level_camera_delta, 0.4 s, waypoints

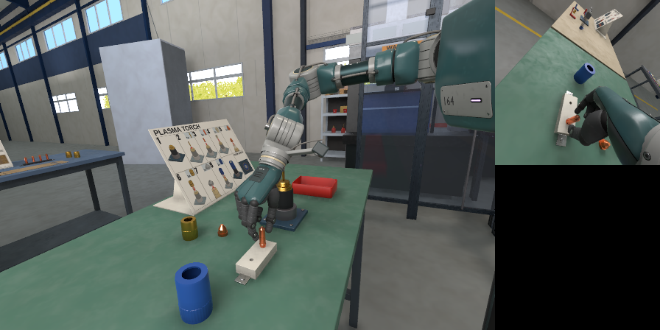R 15 259 449, 0 100 -1, -71 -1 -70, 14, tips 15 26 124, 15 67 125, 6 44 74, -10 40 66, -21 39 59. Base. Camera 1176, -2 24 97, 100 6 0

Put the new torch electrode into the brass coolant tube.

R500500500500500500491t500507500i500494500m500500500r500500500l501500499 B500500500
